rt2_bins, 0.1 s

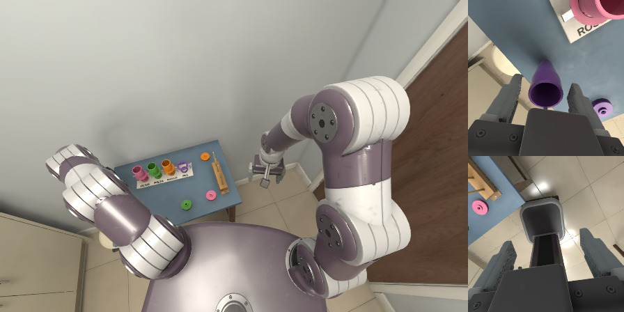R 341 -78 290, 0 0 -100, 0 -100 0, 94. L 332 614 97, -1 -1 -100, -36 -93 1, 68. Base. Camera 14 10 913, 56 5 -83, 9 -100 0

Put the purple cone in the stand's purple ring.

0 128 128 128 128 128 128 0 128 128 128 128 128 128 70 128 128 128
